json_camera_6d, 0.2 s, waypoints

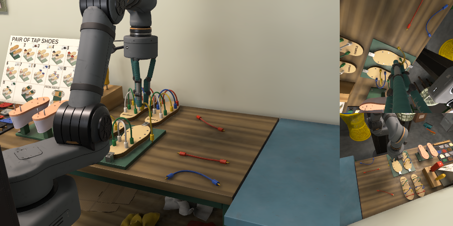R -88 -35 1260, -1 96 28, 68 21 -71, 13. Base. Camera 598, -6 -92 -39
{"arm": {"position": [-0.088, -0.035, 1.260], "rotation": [0.738, -0.176, 0.652, 0.675, 0.214, -0.706], "gripper": 0.013}, "base": [0.000, 0.000, 0.000]}

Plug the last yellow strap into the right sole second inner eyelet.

{"arm": {"position": [-0.088, -0.035, 1.260], "rotation": [0.738, -0.176, 0.652, 0.675, 0.213, -0.706], "gripper": 0.000}, "base": [0.000, 0.000, 0.000]}
